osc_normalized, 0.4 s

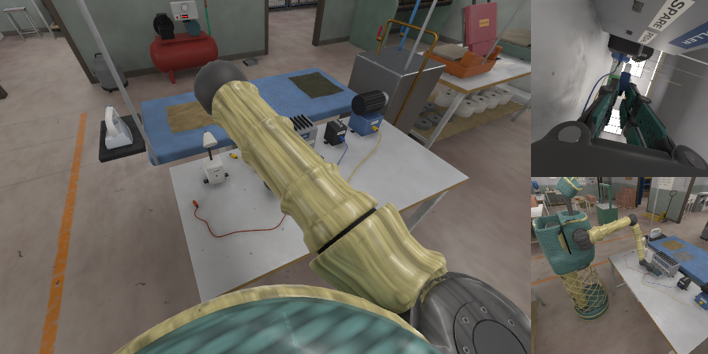R 689 -559 63, 15 -99 -2, 0 -2 100, 13. Base. Head -26 47. Camera 121 -35 738, 61 -30 -73, -44 -90 0

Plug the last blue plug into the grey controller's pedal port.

[0.224, -0.049, -0.065, 0.000, 0.000, 0.000, 1.00, 0.000, 0.000, 0.000, 0.000, 0.000]
